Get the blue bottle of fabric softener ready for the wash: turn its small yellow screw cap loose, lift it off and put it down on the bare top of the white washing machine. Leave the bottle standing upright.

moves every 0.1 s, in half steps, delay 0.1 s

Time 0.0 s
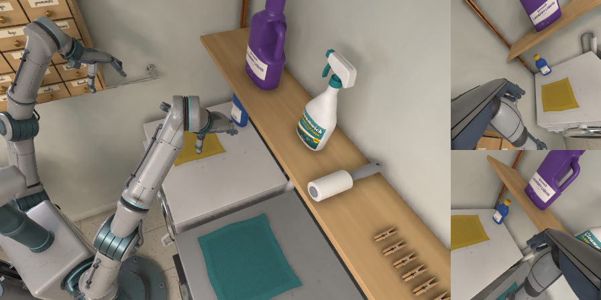C553 R497653376499600500566500575093t515490622i521603619m504605623r487605619l472601598e443661304 L411645427499600500433500426093t515510622i521397619m504395623r487394619l472398598e342664393

hold
E490500
E466500
E433500
E402500
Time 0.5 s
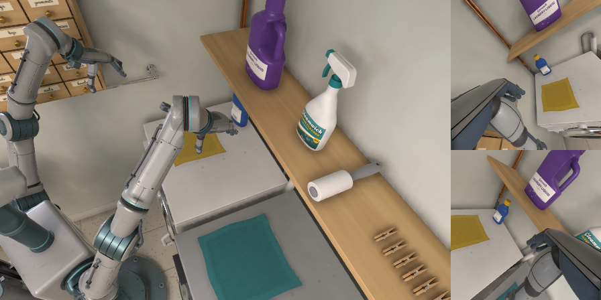C553 R497653376499600500566500575093t515490622i521603619m504605623r487605619l472601598e443661304 L411645427499600500433500426093t515510622i521397619m504395623r487394619l472398598e342664393

E380500
E375500
E385500
E412500
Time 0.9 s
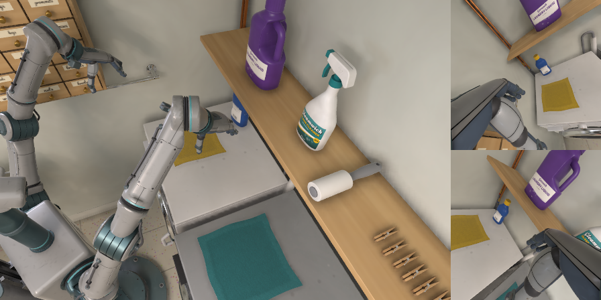C553 R497653376499600500566500575093t515490622i521603619m504605623r487605619l472601598e443661304 L411645427499600500433500426093t515510622i521397619m504395623r487394619l472398598e342664393

E448500
hold
hold
hold
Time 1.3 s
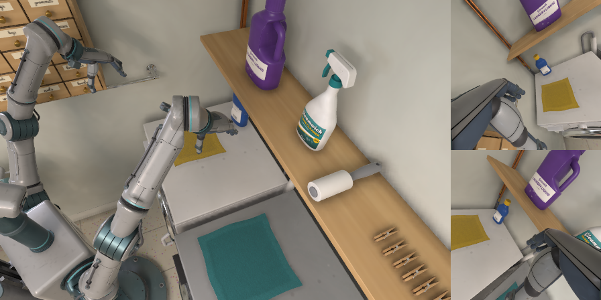C553 R497653376499600500566500575093t515490622i521603619m504605623r487605619l472601598e443661304 L411645427499600500433500426093t515510622i521397619m504395623r487394619l472398598e342664393

hold
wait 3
R500492500e500492500 L500492500e500492500
R500480500e500480500 L500480500e500480500
R500466500e500466500 L500466500e500466500
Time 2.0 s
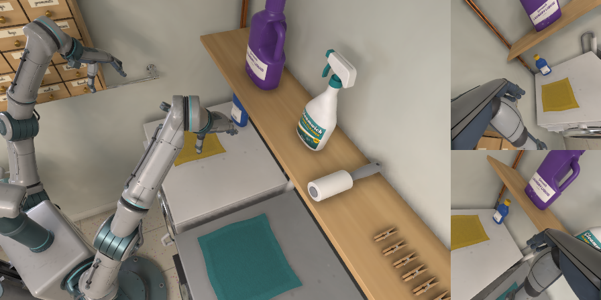C553 R497652376499600500566500575093t515490622i521603619m504605623r487605619l472601598e443660304 L411644427499600500433500426093t515510622i521397619m504395623r487394619l472398598e342663393

R500456500e502462506 L500456498e502458498
R500448500e505466518 L500448498e510454492
R500450500e505468518 L500450500e510454492
R500456500e502462508 L500458502e502458498
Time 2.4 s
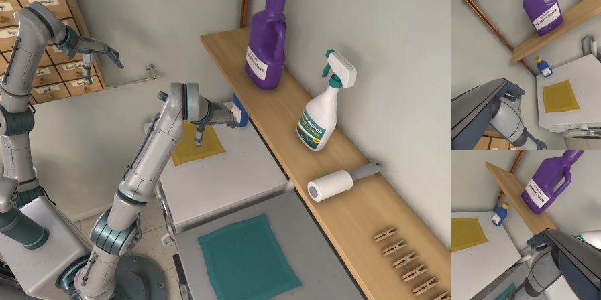C553 R497643376499600500567500575093t515490622i521603619m504605623r487605619l472601598e443653306 L411635427499600500433500426093t515510622i521397619m504395623r487394619l472398598e344655392

R500460502e500460502 L500462500e498460500
R498460500e500460500 L500460500e500460500
R500460500e500462502 L500458500e502460500
R502460500e500460500 L500460500e500460500
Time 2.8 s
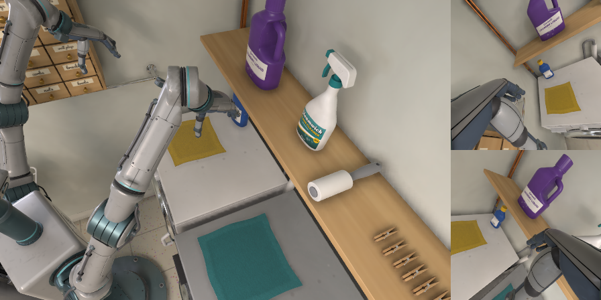C553 R497633376499600500566500575093t515490622i521603619m504605623r487605619l472601598e444645307 L411625427499600500433500426093t515510622i521397619m504395623r487394619l472398598e344645392

R502462500e500456496 L502462500e496460502
R500460500e500458496 L500462500e498460502
R498458500e498458498 L500460500e498460502
R500460500e498458498 L500460500e500460500
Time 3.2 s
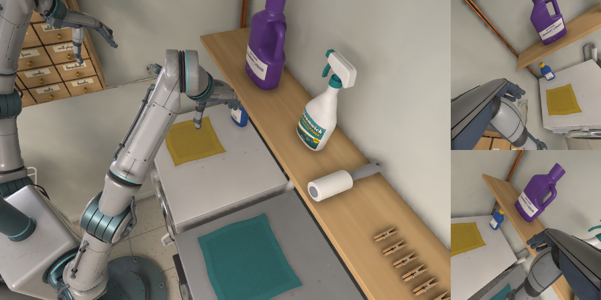C553 R497625376499600500566500575093t515490622i521603619m504605623r487605619l472601598e444636307 L411617427499600500433500426093t515510622i521397619m504395623r487394619l472398598e344637392

R500462500e500458496 L500462500e498460502
R500468500e497452484 L500468500e490464508
R500480500e493458478 L500480500e486474511
R500492500e497480488
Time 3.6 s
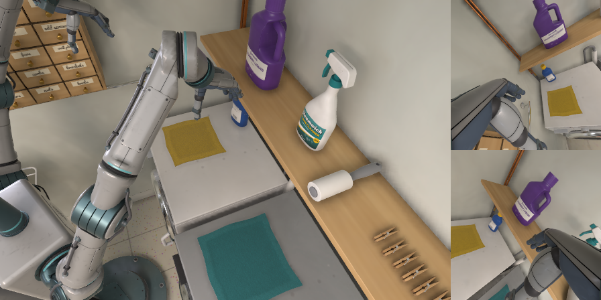C553 R497616376499600500566500575093t515490622i521603619m504605623r487605619l472601598e443626305 L411608427499600500433500426093t515510622i521397619m504395623r487394619l472398598e343628393

hold
hold
hold
hold
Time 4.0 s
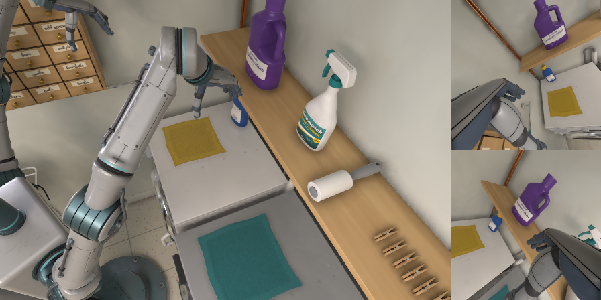C553 R497615376499600500566500575093t515490622i521603619m504605623r487605619l472601598e443623304 L411608427499600500433500426093t515510622i521397619m504395623r487394619l472398598e342627394

R499500484498494494500t500503500i500499500m500498500r500495500l500497502
R499502468499486486500t500511502i500495502m500497501
R506502454499480480500t500504500i500496501m500496500
R516504447497478476500t500511501i500495501m500497500
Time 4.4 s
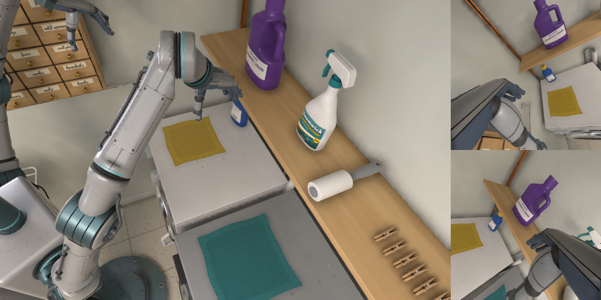C553 R498616373504600500563498578093t515494623i521602620m504603623r488601620l472599600e441621297 L411608428499600500433500426093t515510622i521397619m504395623r487394619l472398598e342627394

R522508447495476476500t501527500i499488503m500492501e530508413
R526508451495476476500t500503500i500498501m500499500e564530413
R530504453497478476500t500489498i500504499m500500499e565540425
R530506451497478474500t500482498m500503499e555542434
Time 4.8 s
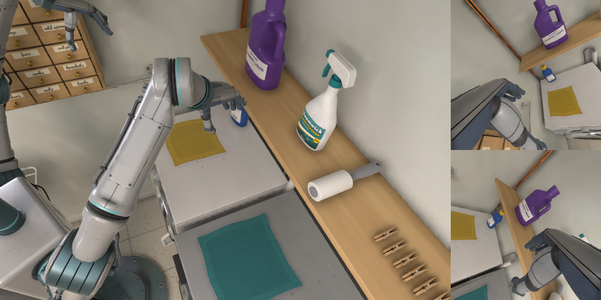C553 R503617360525597500544489589072t515509624i521594622m504598624r488600620l472598600e450624274 L411608427499600500433500426093t515510622i521397619m504395623r487394619l472398598e342627394

R528506449495476474500e547544440
R526506449495476474500e542544448
R530508451495476474500e542550454
R532510453495476476500e544556462
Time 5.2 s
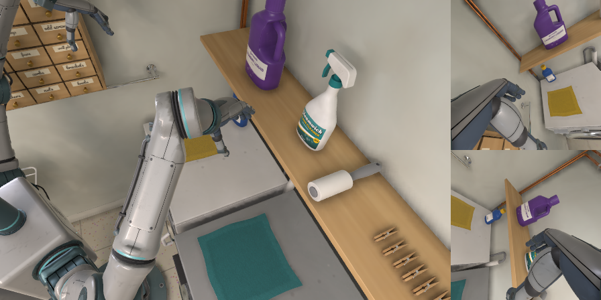C553 R509618350542591503527485595089t515495622i521599621m504600623r488600619l472598600e457632264 L411608427499600500433500426093t515510622i521397619m504395623r487394619l472398598e342627394

R536512453495476476500e541558468
R536510451495476476500e537560470
R534510451495476476500e535560475
R534510451495476476500e531558479
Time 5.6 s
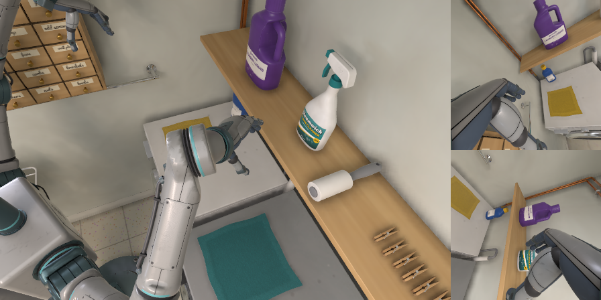C553 R518620340558581510506484599089t515495622i521599621m504600623r488600619l472598600e467645256 L411608427499600500433500426093t515510622i521397619m504395623r487394619l472398598e342627393

R534512453495476474500e525556481
R536512455495476476500e519552483
R538512454495476476500e513544483
R540512454495476476500
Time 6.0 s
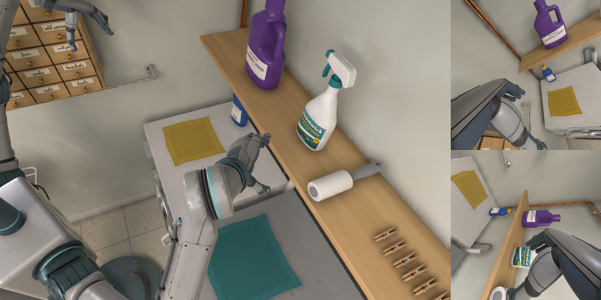C553 R526622330570569519484488598089t515495622i521599621m504600623r488600619l472598600e472657252 L411608427499600500433500426093t515510622i521397619m504395623r487394619l472398598e342627394

R538512458495476474500
R540514460497476474500
R542514462497482480500
R541514470497486486500
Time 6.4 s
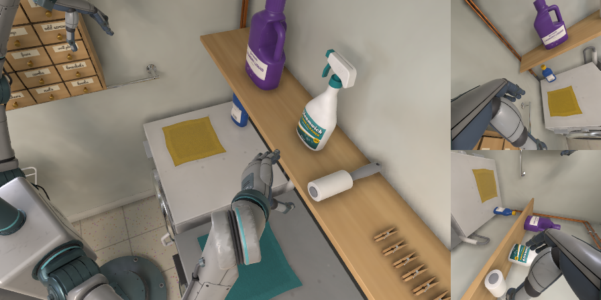C553 R535624320578555531465496594089t515495622i521599621m504600623r487600619l472598600e473665248 L411608427499600500433500426093t515510622i521397619m504395623r487394619l472398598e342627394

R537514480
R530514489
R518508497
hold
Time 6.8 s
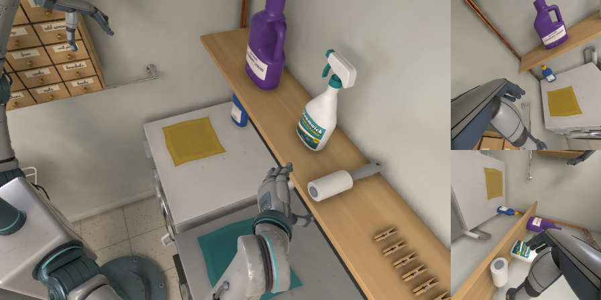C553 R543627315579550536459499591089t515495622i521599621m504600623r488600619l472598600e474666247 L411608427499600500433500426093t515510622i521397619m504395623r487394619l472398598e342627394

hold
hold
R508516510t500505500i500498500m500499500r500495500l500496502
R519532523t500519501i500491502m500495500
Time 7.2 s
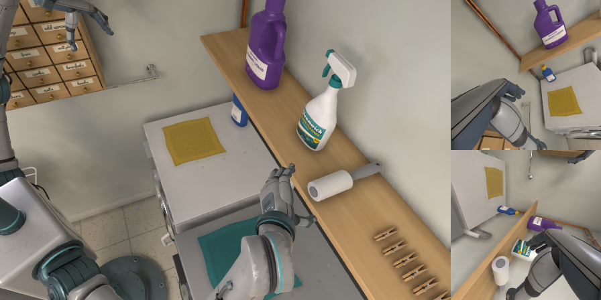C553 R544627316579550535459500591089t515495622i521599621m504600623r488600620l472598600e474666248 L411608427499600500433500426093t515510622i521397619m504395623r487394619l472398598e342626394

R535544531500502500500t500507501i500498501m500498500
R549548534t500498500i500499501m500497500
R557546532
R557542528
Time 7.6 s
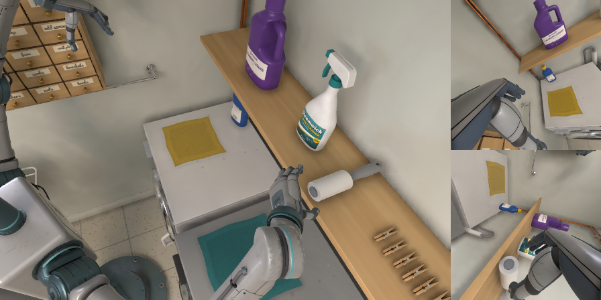C553 R552637322579551535460500592078t515503623i521595622m504596623r488595620l472595602e475668248 L411608427499600500433500426093t515510622i521397619m504395623r487394619l472398598e342626394

R549534522
R539526518
R529520513
R520512509
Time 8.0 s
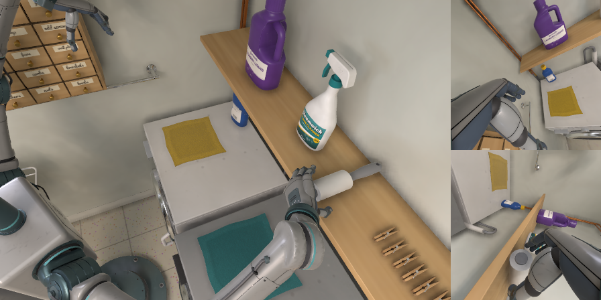C553 R563644327579551535460500592080t515500622i521594622m504596623r488595620l472595602e477667253 L411608427499600500433500426093t515510622i521397619m504395623r487394619l472398598e342626394

R510506504
hold
hold
hold
R502500506t500504500i500496501m500495500r500495500l501496502
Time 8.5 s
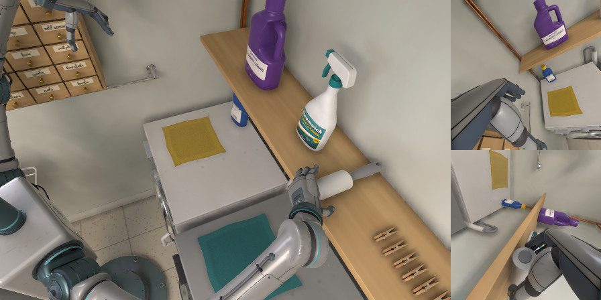C553 R565646328579550535460500592080t515500622i521594622m504596623r488595620l472595602e477666255 L411608427499600500433500426093t515510622i521397619m504395623r487394619l472398598e342626394

R503502512
R509504514m500496500
R515504515t500504500i500497500m500499500
R516502511t500516499i500491501m500496500
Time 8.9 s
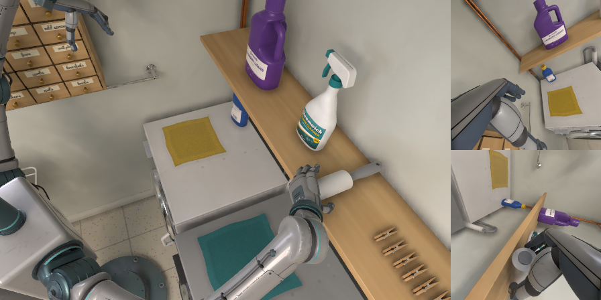C553 R566646330579550535460500592072t515504622i521591622m504591623r488591620l472591604e478666256 L411608427499600500433500426093t515510622i521397619m504395623r487394619l472398598e342626394

R512500507t500504500i500497501m500498500
R506500502t500496500i500503500m500501500
Rm500502500
Rm500501500
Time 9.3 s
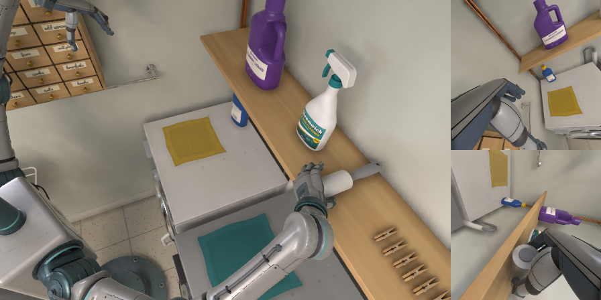C553 R568647332579550535460499592063t515510622i521587623m504589623r488590620l473590604e479664259 L411608427499600500433500426093t515510622i521397619m504395623r487394619l472398598e342626394

hold
Rt500506500i500494500m500494500r500494500l500495502
Rt500513500i500488500m500488500r500488500l500489503
Ri500488500m500488500r500488500l500489503
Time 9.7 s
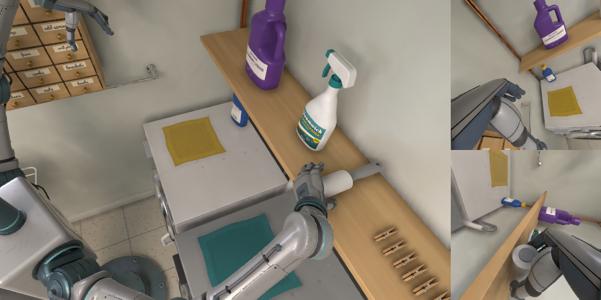C553 R568646332579550535460500592062t515509622i521586623m504587623r488587620l472587605e479664259 L411608427499600500433500426093t515510622i521397619m504395623r487394619l472398598e342626394

Ri500495500m500495500r500495500l500497501
Rt500498500m500498500r500494500l500497501
Rt500499499i500497500l500496501
Rt501507498i500493500m500497499
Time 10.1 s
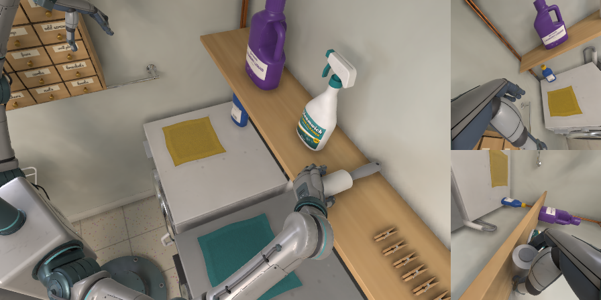C553 R568646332579550535460500592050t515514622i521578623m504579623r488575620l472578607e479664259 L411608427499600500433500426093t515510622i521397619m504395623r487394619l472398598e342626394

Rt501514497i500491499m500496499
Rm500496499
Rt501517497i500488499m500491499r500495500l500495500
Ri499487499r500494500l500494500
hold
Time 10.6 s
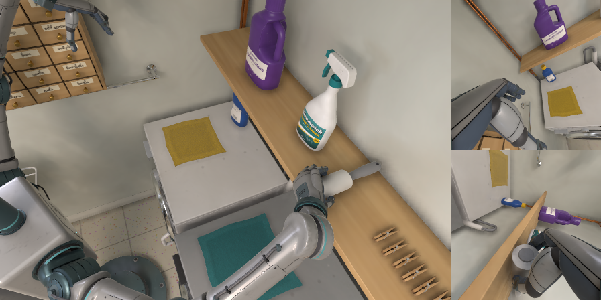C553 R568646332579550535460500592046t515516622i521576623m504577623r488573620l472575608e479664259 L411608427499600500433500426093t515510622i521397619m504395623r487394619l472398598e342626394

hold
hold
R500496500t501517497i500490499m500494499
R500494500t500515497i500491499
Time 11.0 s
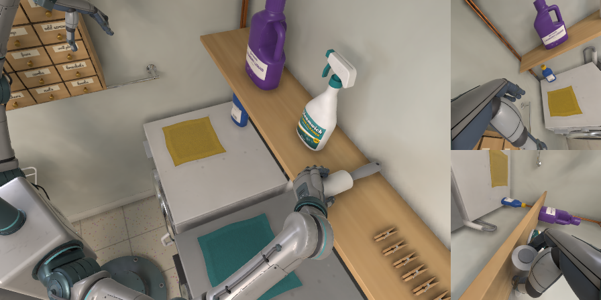C553 R568646332579550535460500592046t516515622i521575623m504576623r488569620l472570607e479664259 L411608427499600500433500426093t515510622i521397619m504395623r487394619l472398598e342626394

R500492500t500514497i500492499m500495499
R500492500t500512498
R500490500t500511498i500493499
R500490500
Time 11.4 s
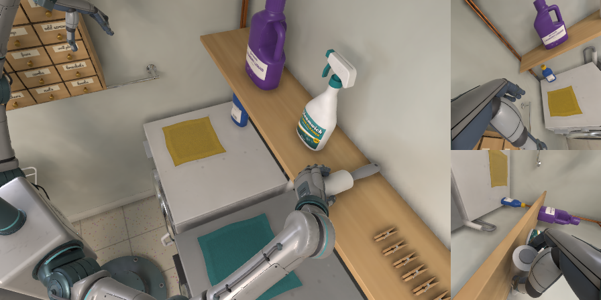C553 R568645332579550534460500592046t516515622i521575623m504576623r488569620l472570607e479663260 L411608427499600500433500426093t515510622i521397619m504395623r487394619l472398598e342626394

R498488500t500513497i500492499
R498488500t500516497i499491499m501494499
Rt500517497i499490499
hold
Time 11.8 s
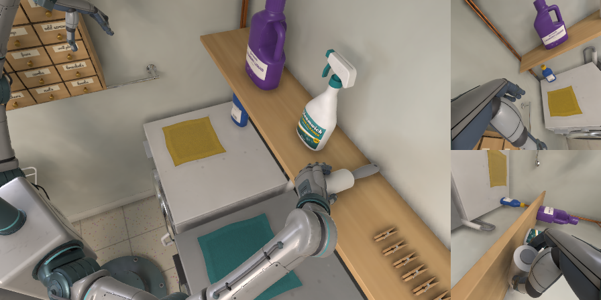C553 R568643332579550535460500592046t516515622i521575623m504576623r488568620l472570607e478662261 L411608427499600500433500426093t515510622i521397619m504395623r487394619l472398598e342626394

hold
Rt501525494i499485498m500491498
Rt502532490i499481497m500489497
R492494498500500496500t502533490m500489497
R480482493502500492500t502535489i499478496m500486497r500497500l500498500
R461476482504500492500
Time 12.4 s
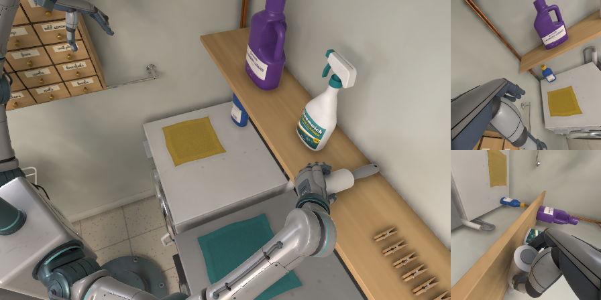C553 R568642332580550535460500592045t516516622i521575623m504576623r488568620l472570607e478662260 L411608427499600500433500426093t515510622i521397619m504395623r487394619l472398598e342626394

R439476471504500492500
R423480465502498494500i500479496r500496499
R412490462
R404496460500498500500
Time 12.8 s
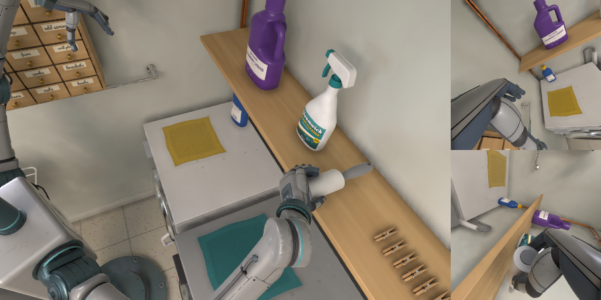C553 R556637326582544536460500592044t515515622i521574623m503575624r487566620l472568607e475668249 L411608427499600500433500426093t515510622i521397619m504395623r487394619l472398598e342626394

R402498458500496500500r500499500
R404500458
R404500458
R404498458500496502500
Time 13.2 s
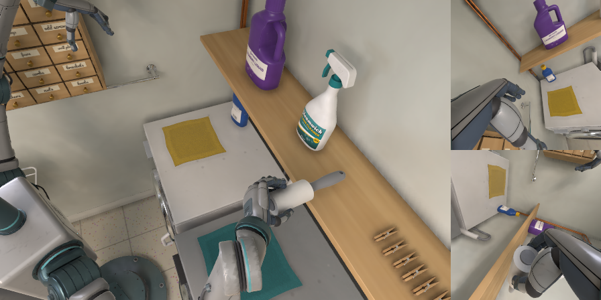C553 R532637316582543538458500591044t515515622i521574623m503575624r487566620l472568607e470682238 L411608427499600500433500426093t515510622i521397619m504395623r487394619l472398598e342626394

R402498458
R412498462e483526481 Le500500498
R427498469500498502500e485516483
R453500480
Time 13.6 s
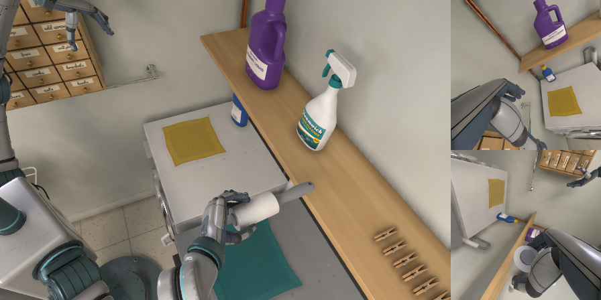C553 R514636308581543539457500590044t515515622i521574623m503575624r487566620l472568607e467688234 L411608427499600500433500426093t515510622i521397619m504395623r487394619l472398598e342626393

R480500491
hold
hold
hold
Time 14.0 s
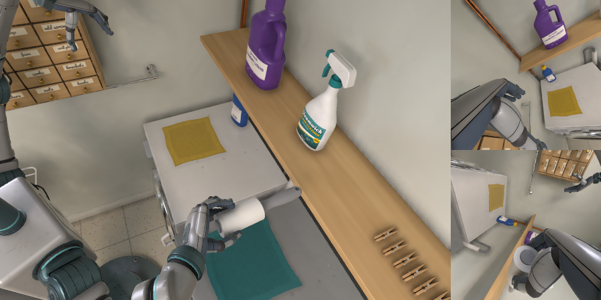C553 R507636306581544540456499590044t515515622i521574623m503575624r487566620l472568607e466690233 L411608427499600500433500426093t515510622i521397619m504395623r487394619l472398598e342627393

R498502500 L498502500
R498508500e500508500 L498508500e502510500
R500518500e500516500 L500518500e504520500
R500526500e502526500 L502528500e502528500
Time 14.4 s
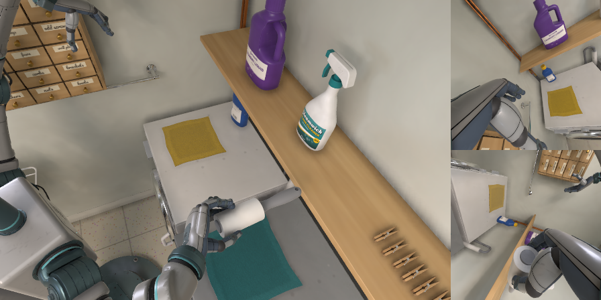C553 R507637306581544540456499590044t515515622i521574623m503575624r487566620l472568607e466690233 L411608427499600500433500426093t515510622i521397619m504395623r487394619l472398598e342627394

R500536500e500536500 L502536500e498536500
R500544500e498544498 L498544500e494542504
R500550500e496548498 L498552500e488546507
R500546500e498546500 L498548500e494544504
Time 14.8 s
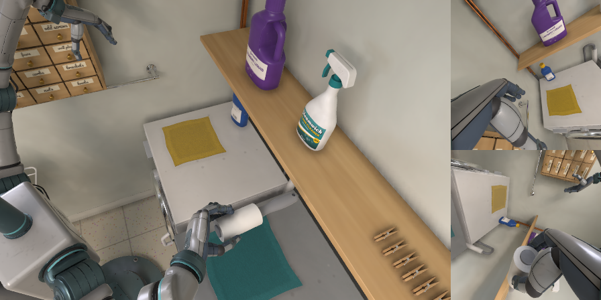C553 R507645306581544540456499590044t515515622i521574623m503575624r487566620l472568607e466698233 L411616427499600500433500426093t515510622i521397619m504395623r487394619l472398598e341635394

R500544500e500542500 L500542500e500542500
R500542500e500540500 L502540500e500540500
R500538498e500538500 L500538500e502538498
R500536500e502538502 L498538500e502540498
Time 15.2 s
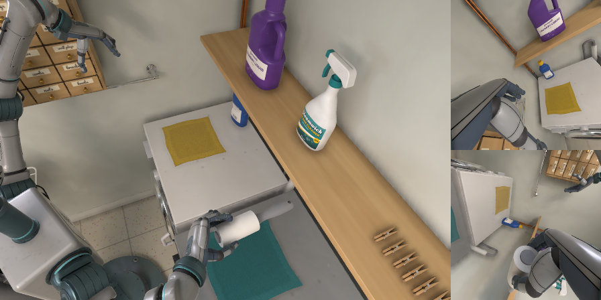C553 R507656306581544540456499590044t515515622i521574623m503575624r487566620l472568607e465708233 L411627427499600500433500426093t515510622i521397619m504395623r487394619l472398598e340645395

R498540500t501535489m501487496r501500500e502540500 L498542500e500542500
R498542500e500542500 L500544500e500544502
R500540500e500540500 L500540500e502540500
R500540500e500540500 L500540500e500540500
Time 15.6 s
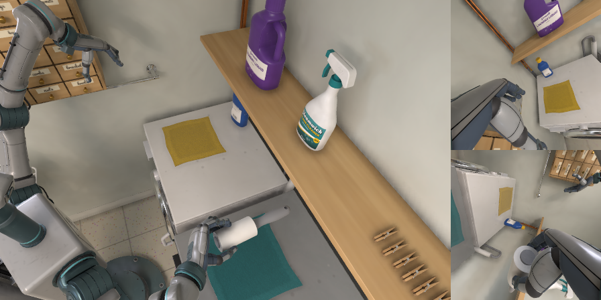C553 R507666306581544540456499590044t515515622i522574623m504575624r488566620l472568607e465719233 L411637427499600500433500426093t515510622i521397619m504395623r487394619l472398598e340656395

R500540500e500538500 L500540500e500540498
R500540500e500540500 L500540500e500540498
R500540500e500540500 L500540500e500540500
R500536500e502538502 L500538500e502540500
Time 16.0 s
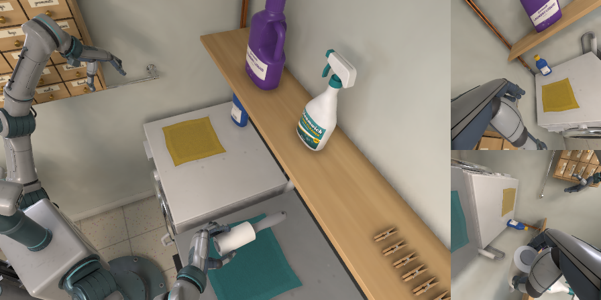C553 R507674306581544540456499590044t515515622i522574623m504575624r488566620l472568607e465726233 L411645427499600500433500426093t515510622i521397619m504395623r487394619l472398598e340663395

R500538500e502538502 L500538500e502540498
R498540500e500540500 L500542500e500540500
R498538500e500538500 L500538500e500540500
R500538500e500538500 L498538500e502538500
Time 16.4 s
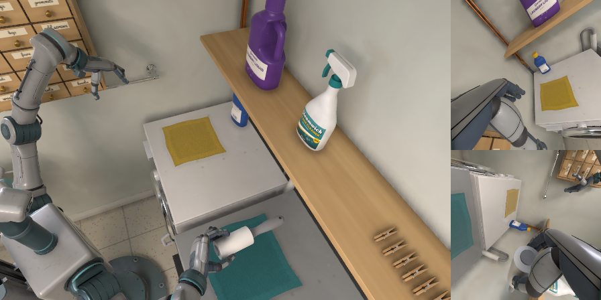C553 R507682306581544540456499590044t515515622i522574623m504575624r488566620l472568607e465735233 L411654427499600500433500426093t515510622i521397619m504395623r487394619l472398598e340672395

R500542500e500540500 L500542500e500540500
R500540500e500540500 L500540500e500540500
R500536500e502536500 L500536500e502538498
R500530500e504532502 L500532500e508536494
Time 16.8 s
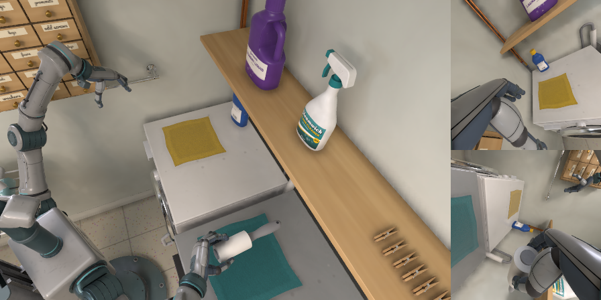C553 R507691306581544540456499590044t515515622i522574623m504575624r488566620l472568607e465744233 L411662427499600500433500426093t515510622i521397619m504395623r487394619l472398598e340680395

R500522500e504524504 L500522498e512530491
R500512500 L500512498e508516494
Rt503535489i498479496r500498499
hold
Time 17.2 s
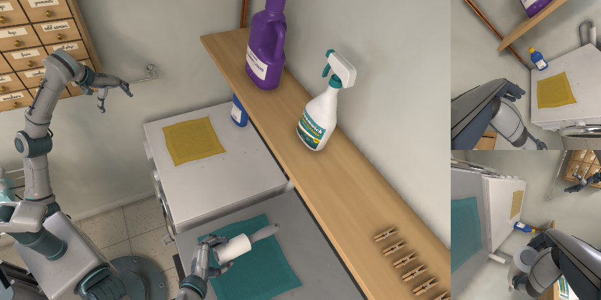C553 R508696306581544540456499590044t515515622i522574623m504575624r488566620l472568607e466749233 L411667427499600500433500426093t515510622i521397619m504395623r487394619l472398598e342687393

R498500500
hold
hold
E507501
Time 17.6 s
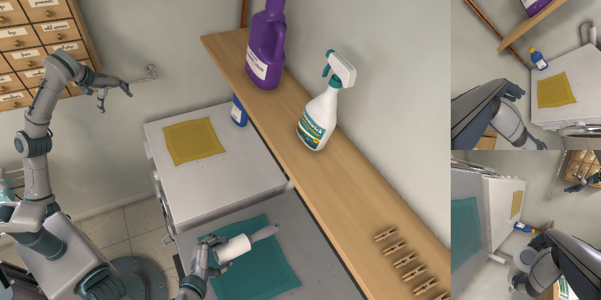C553 R507696306581544540456499590044t515515622i520574623m504575624r488566619l472568607e466749233 L411667427499600500433500426093t515510622i521397619m504395623r487394619l472398598e342687393

E529503
E561505
E593507
E612508
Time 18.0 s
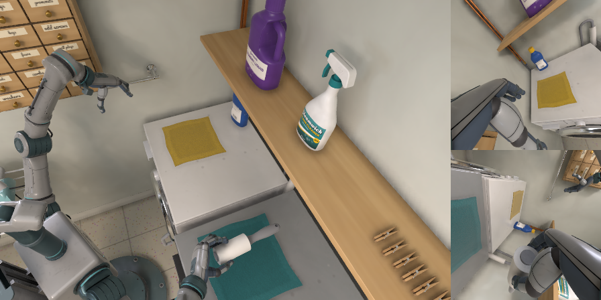C553 R507696306581544540456499590044t515515622i520574623m504575624r488566619l472568607e466749233 L411668427499600500433500426093t515510622i521397619m504395623r487394619l472398598e342687393

E612508
E594507
E560504
hold
